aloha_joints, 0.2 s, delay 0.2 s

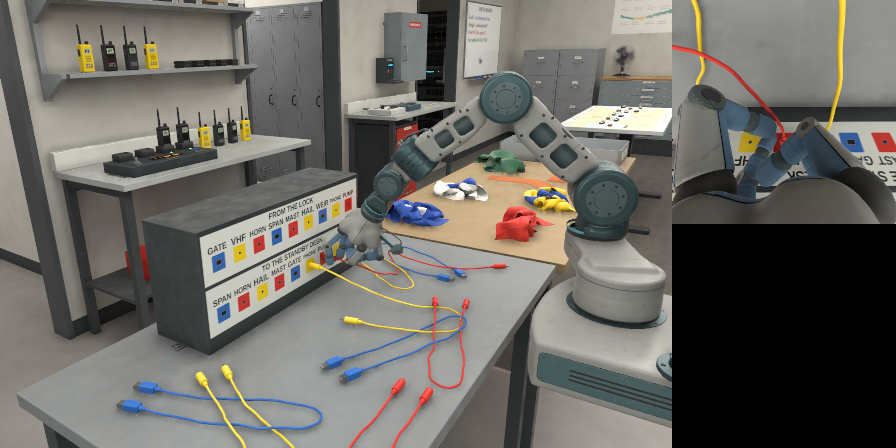R joints 67 -85 39 97 10 13 -32, 662 -38 74, 53 0 -85, 60 70 37, 34, tips 0 -25 127, -23 0 99, 0 28 158, -28 0 157. Torso joints 585. Base. Camera -8 963 571, 54 -78 -31, -83 -56 -2
[1.167, -1.479, 0.678, 1.701, 0.169, 0.227, -0.552, 0.21, 0.000, -0.025, 0.127, -0.023, 0.000, 0.099, 0.000, 0.028, 0.158, -0.028, 0.000, 0.157, 0.585, 0.000, 0.000, 0.000]

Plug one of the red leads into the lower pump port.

[1.167, -1.479, 0.678, 1.701, 0.169, 0.227, -0.552, 0.02, 0.000, -0.025, 0.127, -0.023, 0.000, 0.098, 0.000, -0.001, 0.146, 0.001, 0.000, 0.146, 0.585, 0.000, 0.000, 0.000]
